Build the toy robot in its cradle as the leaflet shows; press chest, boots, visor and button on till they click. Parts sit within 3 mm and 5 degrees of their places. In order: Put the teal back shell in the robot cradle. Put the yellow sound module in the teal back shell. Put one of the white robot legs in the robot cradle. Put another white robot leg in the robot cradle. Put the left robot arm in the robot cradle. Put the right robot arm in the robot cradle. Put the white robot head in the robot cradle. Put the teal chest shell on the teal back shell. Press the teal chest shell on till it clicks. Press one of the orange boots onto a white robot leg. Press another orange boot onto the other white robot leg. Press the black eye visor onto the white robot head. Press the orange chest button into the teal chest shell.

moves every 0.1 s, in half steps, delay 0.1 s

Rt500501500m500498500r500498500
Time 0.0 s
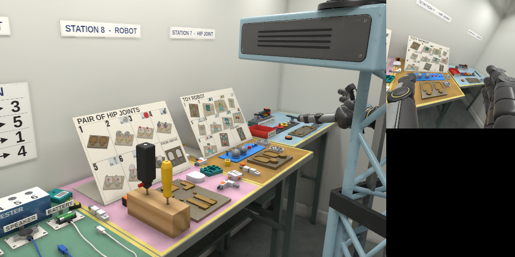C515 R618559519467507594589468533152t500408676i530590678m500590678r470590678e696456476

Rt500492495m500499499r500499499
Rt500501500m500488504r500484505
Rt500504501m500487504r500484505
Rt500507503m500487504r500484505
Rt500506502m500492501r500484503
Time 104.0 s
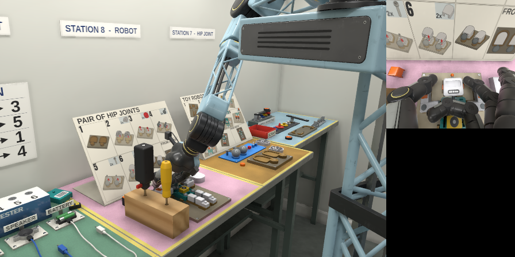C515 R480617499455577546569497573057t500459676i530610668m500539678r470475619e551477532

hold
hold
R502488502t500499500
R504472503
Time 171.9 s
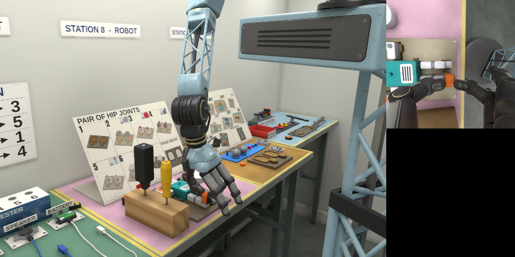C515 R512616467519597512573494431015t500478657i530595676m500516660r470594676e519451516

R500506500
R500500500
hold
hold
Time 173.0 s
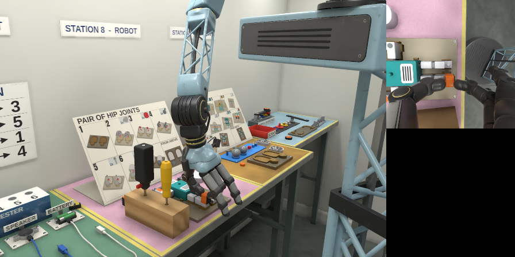C515 R512615467519597512573494432015t500478657i530595676m500516660r470594676e520450516

hold
hold
R500500500499500496500
R500500500497500493500
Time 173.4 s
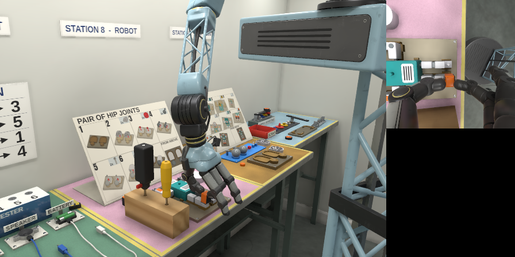C515 R512615467520597511573493431015t500478657i530595676m500516660r470594676e519449516

R498502500497500491500
R498502498497500491500
R498500498499500494500
R500500500499500496500
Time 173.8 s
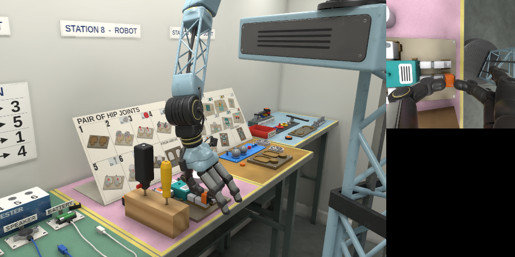C515 R512616467525596509572488432015t500478657i530595676m500516660r470594676e517449514

hold
hold
hold
hold
R500502500
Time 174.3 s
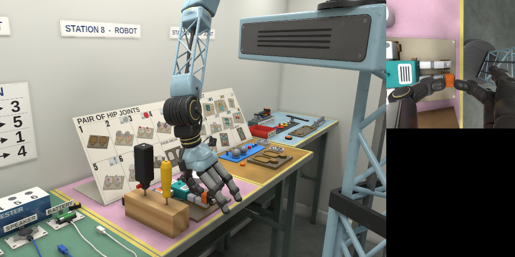C515 R512616467526596509572487432015t500478657i530595676m500516660r470594676e517449514

hold
R498504500
R498506500502498500500
R500506500
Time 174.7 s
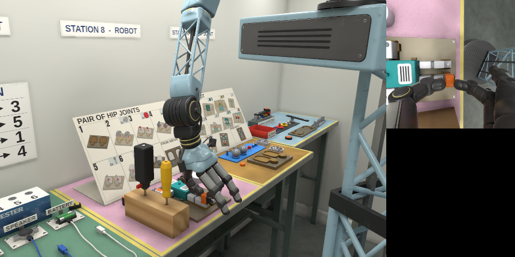C515 R512617467526596510572487432015t500478657i530595676m500517660r470594676e516450514

R500500500500500500500
hold
hold
hold
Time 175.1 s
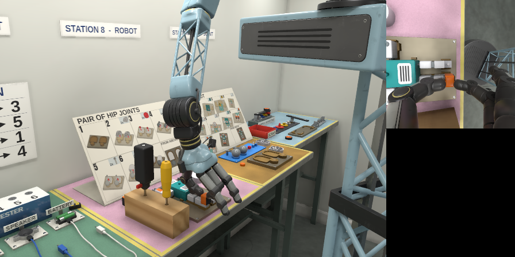C515 R512617467526596510572487432015t500478657i530595676m500517660r470594676e516450514

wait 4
R502502500
hold
R500502500
R500502502
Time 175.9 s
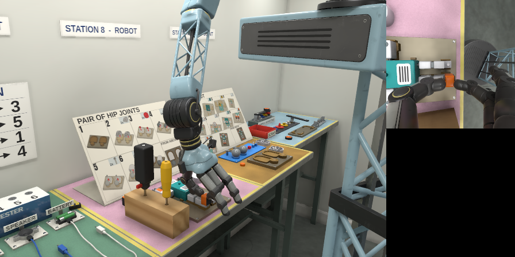C515 R512617467526596510572487432015t500478657i530595676m500517660r470594676e516451514

R500504500
hold
R500502500
R500502500
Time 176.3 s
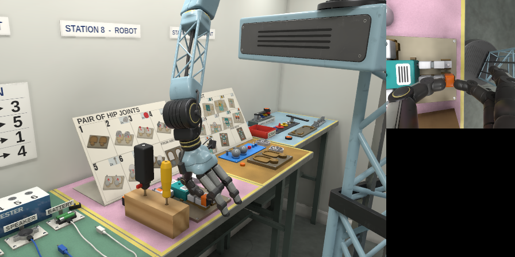C515 R512618467526596510572487432015t500478657i530595676m500517660r470594676e516451514

hold
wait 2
R500502500t500511495m500481489
R502504500t500512494m500480488
R502506500
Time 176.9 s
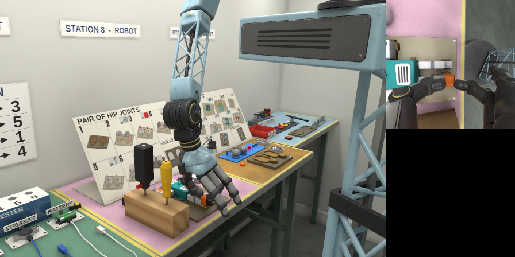C515 R512618467526596510572487432015t500478657i530595676m500517660r470594676e516452514

R502508500
R502510500
R502512500
R502514498
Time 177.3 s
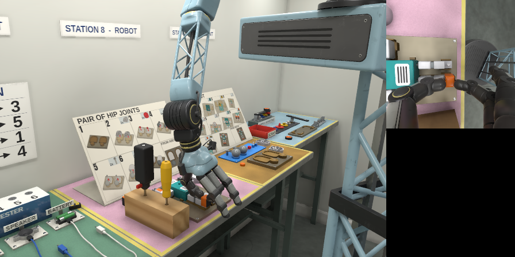C515 R512619467526596510572487432015t500478657i530595676m500517660r470594676e516452514

R502516498
R502518498
R504520499
R500500500
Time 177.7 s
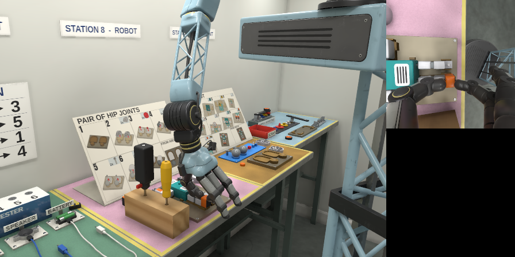C515 R512619467526596510572488432016t500479656i530595676m500518659r470594676e515453514

R500498500
hold
hold
hold
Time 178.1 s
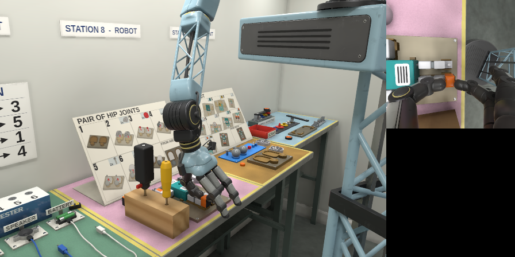C515 R512619467526596510572487432015t500478657i530595676m500517659r470594676e516452514

hold
R500500500
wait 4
R500500500
hold
hold
Rt500510495m500483491
Rt500504498m500493497
Rt500499500m500500501
Rm500501500
Rt500498500
Rm500501500
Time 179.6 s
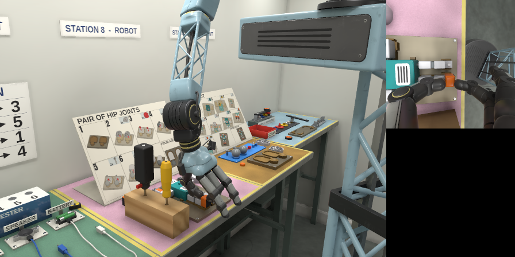C515 R512619467526596510572487432018t500477657i530595676m500518660r470594676e515452514

Rt500497500m500503500
Rt500493500i500508496m500508500r500509496
Rt500495501i500517491m500509500r500519489
Rt500497501i500520488m500505500r500520489
Rt500500501i500516489r500519488
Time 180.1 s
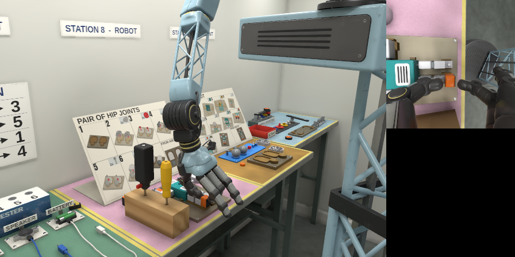C515 R512619467526596510572487432031t500472658i530609669m500526660r470610668e515452514

Ri500514490r500513491
Ri500510492r500508493
Rm500499500
hold
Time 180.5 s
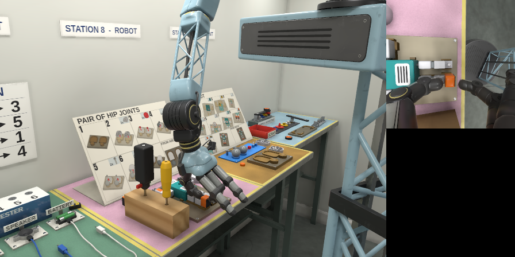C515 R512619467526596510572487432031t500472658i530623658m500526660r470623658e515452514

hold
R502490500t500498500i500501499m500501500r500501499
R504480501
R504476503
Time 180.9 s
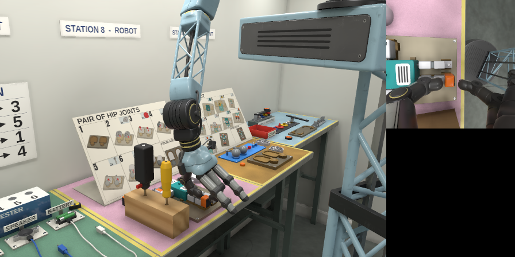C515 R512617467526596510572487432032t500471658i530624657m500526660r470624657e516450514

R503476509m500501500
R503468519
R500456528
R485440532498504502500
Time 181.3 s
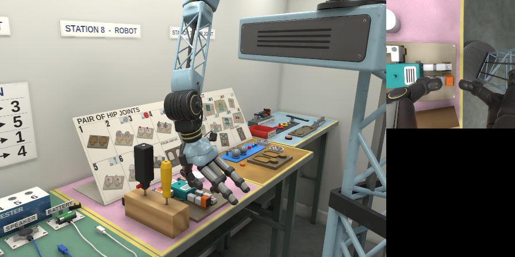C515 R513610471526596510572487432033t500470658i530625657m500527660r470625657e519442514

R467424531498508502500
R453414527500520502500
R444414520500530502500
R441420516502536502500
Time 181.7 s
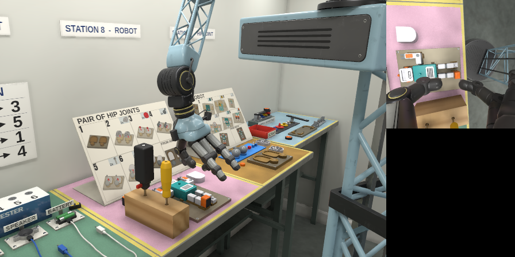C515 R504592477525597506563488423033t500470658i530625657m500527660r470625657e527425514

R441430514502538500500
R442440510502538500500
R444448508502540500500e514478498
R447454506504540499500e509484497
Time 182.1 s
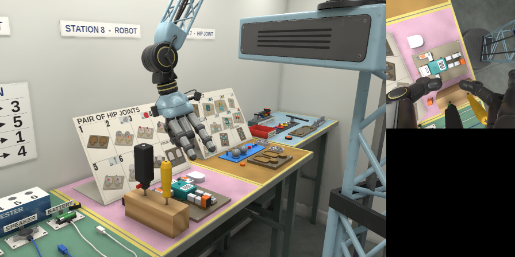C515 R492579479525597500539490408033t500470658i530625657m500527660r470625657e531417512

R447460504504538499500e501488494
R449466503502538498500e495490491
R449470503502538498500e493494493
R451476503503538496500
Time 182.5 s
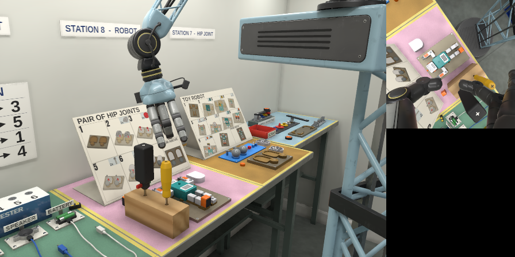C515 R481571480525597496511493401033t500470658i530625657m500527660r470625657e530414511

R451482501503538496500
R452488499503538496500
R452492499503538496500
R454500499503538496500
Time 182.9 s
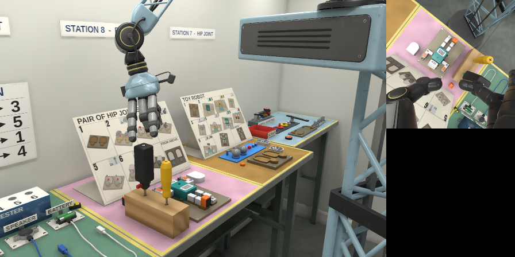C515 R470568480526596490482495402033t500470658i530625657m500527660r470625657e526416509

R454508497503538494500
R454520497503538494500
R454532495501538494500
R456552496501538496500
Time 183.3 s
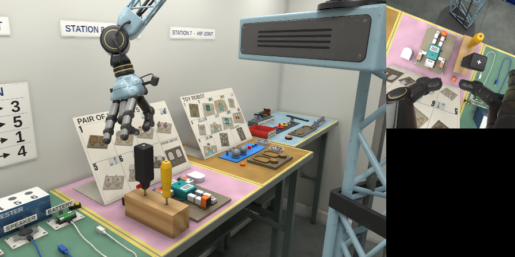C515 R460571479527595484454498411033t500470658i530625657m500527660r470625657e519422508

R456570494501536496500
R463588492501532496500
R469600491500526498500
R481600491500518500500
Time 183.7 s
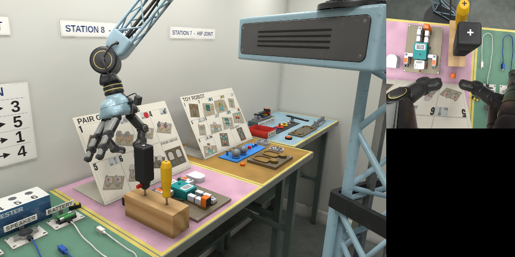C515 R452589477526594477434500425033t500470658i530625657m500527660r470625657e511439507

R489592492500510500500
R493582495500506500500
R495570495
R499556496
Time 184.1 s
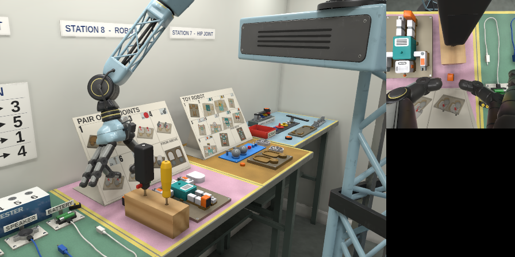C515 R449607476526593475430500428033t500470658i530625657m500527660r470625657e506455506

R503544496502500502500
R500532498
R500522500
hold
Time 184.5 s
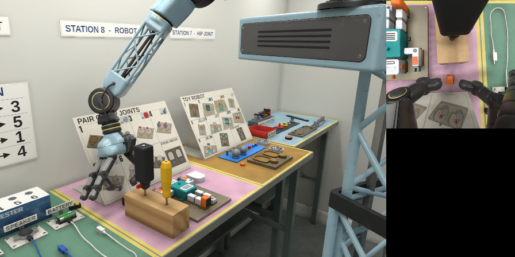C515 R449615476525594476430500429033t500470658i530625657m500527660r470625657e504461505

hold
hold
R500500498
hold
R500500498
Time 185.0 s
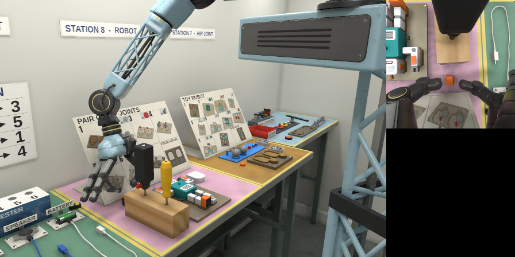C515 R449615476525594476430500428033t500470658i530625657m500527660r470625657e504461505

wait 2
R500508500
R498516502500502500500
R495524503
R495524505500502502500
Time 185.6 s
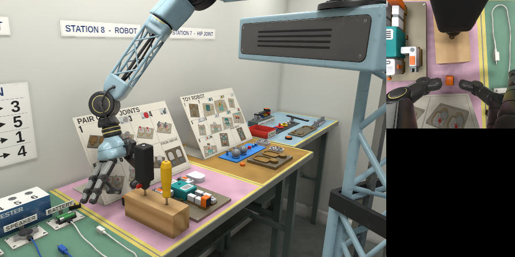C515 R449617476525594476430500429033t500470658i530625657m500527660r470625657e504464505

R497524504
R500520502
R500516500
R500510500
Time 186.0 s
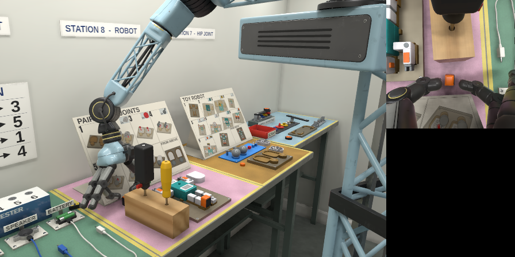C515 R448622476524594475429499429033t500470658i530625657m500527660r470625657e503468504

hold
hold
hold
hold
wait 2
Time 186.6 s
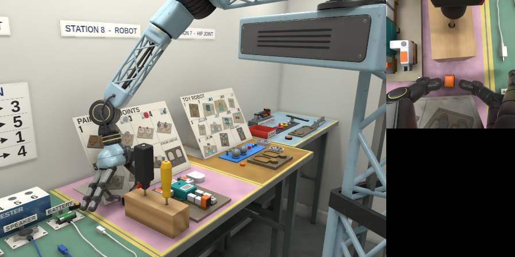C515 R448623476524594475429499429033t500470658i530625657m500527660r470625657e503468504

R502500502
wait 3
Rt500502500m500498500
Rt500506500m500495500
hold
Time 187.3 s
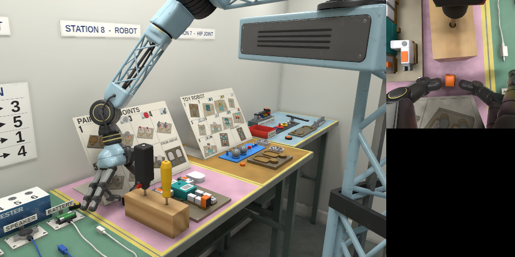C515 R449623477524594475429499429032t500471658i530625657m500526660r470625657e504468505

Rm500495500
Rt500503500m500495500
Rm500495500
Rt500503500m500495500
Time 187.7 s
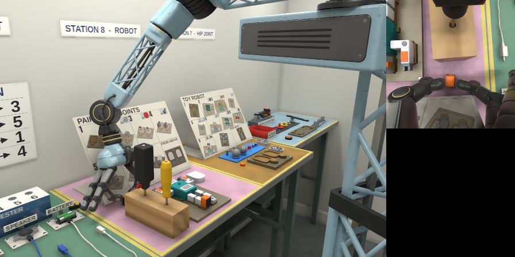C515 R449623477524594475429499429021t500476658i530625657m500520660r470625657e504468505

Rt500504500m500495500
Rt500501498i500499501m500497498r500499501
Rt500505496i500494505m500491494r500494505
Rt500508495i500493506m500485491r500493506
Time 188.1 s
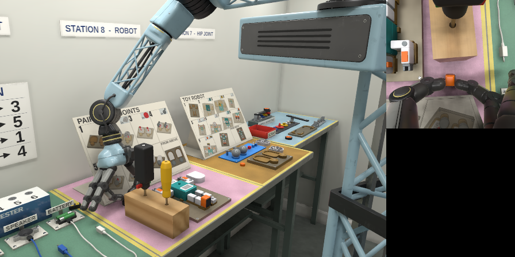C515 R448623477524594475429499429016t500478658i530623658m500517659r470623658e504468505

Rt500509495i500492506m500485492r500492506
Rt500510496i500492506m500484492r500492506
Ri500492506r500492506
Ri500492505m500483492r500492505
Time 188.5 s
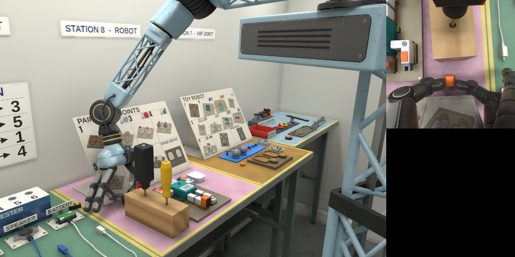C515 R448623477524594475429499429015t500478657i530613666m500517660r470613666e504468505

Ri500492505m500483491r500492505
Ri500492505r500492505
R500498498i500492505r500492505
R500488498i500492505r500492505
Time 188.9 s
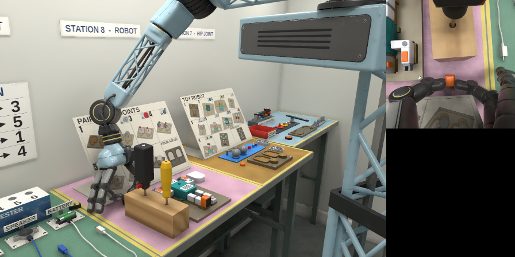C515 R448623477524594475429499429015t500478657i530604672m500517660r470604672e504468505

R500474500i500492504r500493504
R500462502
R502456502
R505464507
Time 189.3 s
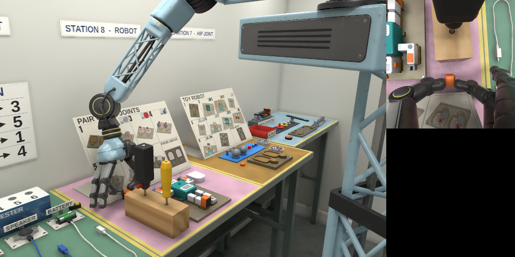C515 R449616477524594476429499429015t500478657i530596676m500517660r470597676e505462506

R508472515i500498501r500499500
R517474533
R527468549498500498500
R542462561496494497500r500498500
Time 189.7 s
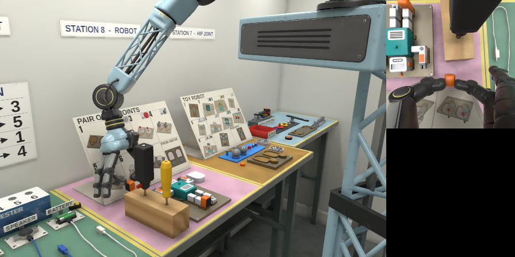C515 R452610483524594475429500429015t500478657i530595676m500517660r470596676e509456509

R553458564496486497500
R556462557495476495500
R556466545495468495500
R550474532495462495500
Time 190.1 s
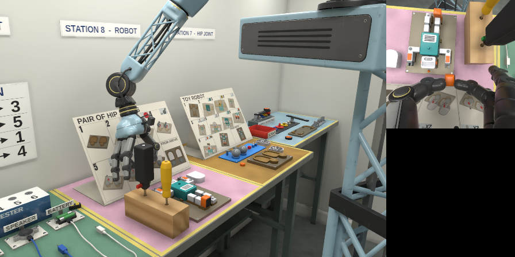C515 R464602495530593476442498419015t500478657i530594677m500517660r470594676e519450515

R547478523497462495500
R544484515499462496500
R541488508499462496500
R540490504496460497500
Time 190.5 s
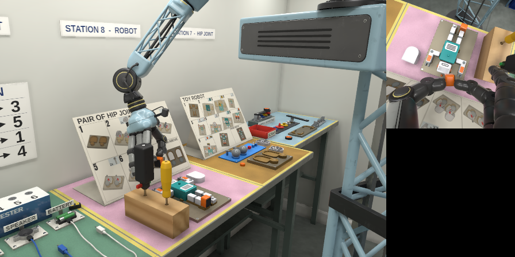C515 R474598498537591484467497406015t500478657i530594677m500517660r470594676e521446516

R540492502496460497500
R538492500498462498500
R537494495500462500500
R538496491500462500500
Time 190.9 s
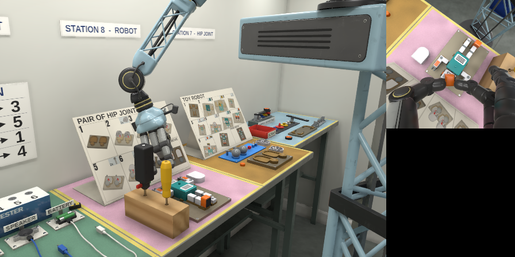C515 R482596498541591494495496400015t500478657i530594677m500517660r470594676e522441516

R540498490498462500500
R540500488498462502500
R539502486498462502500
R541504480498462502500
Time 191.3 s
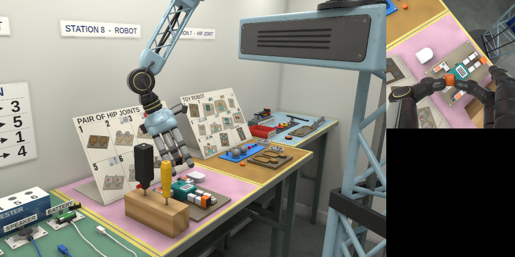C515 R491596496541591504524494403015t500478657i530594677m500517660r470594676e521436514

R542506478498462502500
R546508476496462501500
R547512473495462503500
R549516467495462503500
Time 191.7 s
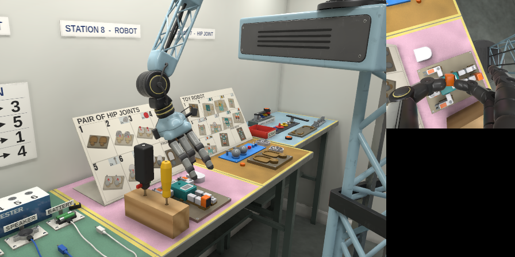C515 R500598491536592513550493414015t500478657i530594677m500517660r470594676e520433512

R552520461495464503500
R553524455496468501500e488512496
R554528451496474501500e484524496
R547530454498482502500
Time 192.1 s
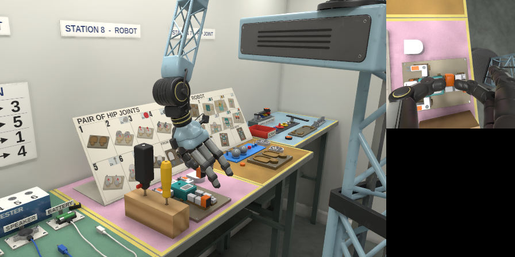C515 R511604482531593519570491429015t500478658i530594677m500517660r470594676e517435511

R538528459498488502500
R529522468
R524518477498498500500
R512516488
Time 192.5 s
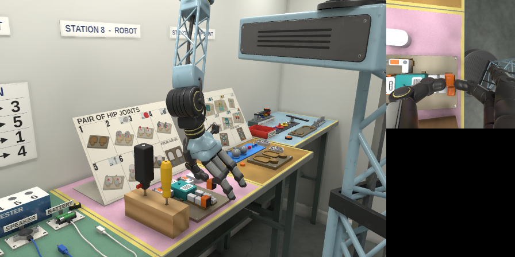C515 R517609475529594519574491433015t500478658i530594677m500517660r470594676e514441510

R505516495
hold
hold
hold
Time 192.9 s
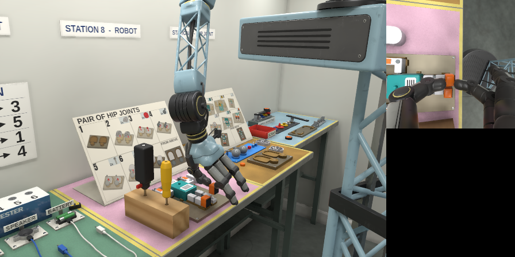C515 R518611474529594519574491433015t500478658i530594677m500517660r470594676e513443510

hold
R500506498500502498500
R501510496
R501514494502502498500
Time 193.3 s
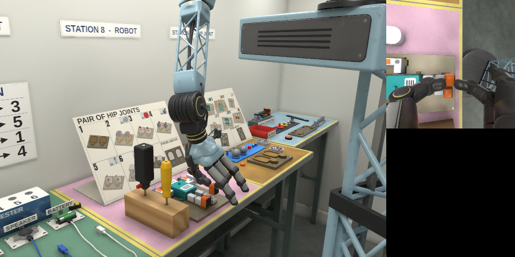C515 R518612474530593519573490432015t500478658i530594677m500517660r470594676e513445510

R501516496
R500514498
R500508500
hold
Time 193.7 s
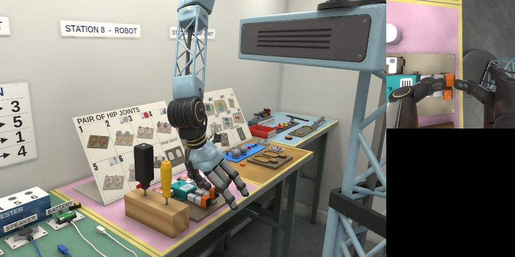C515 R518615473531593520573490432015t500478658i530594677m500517660r470594676e511448510

hold
R500500500m500482490
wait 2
R500500502
R500502502500502498500
R500504502
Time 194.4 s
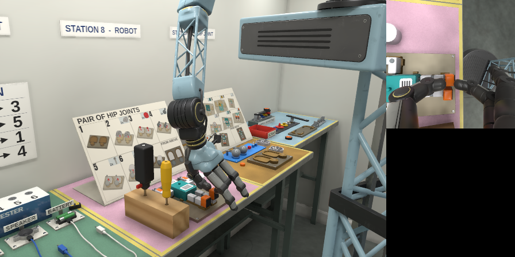C515 R518615474531593520573490432015t500478658i530594677m500517660r470594676e511448510

R498504500
R498504500
R500504500
R502506500
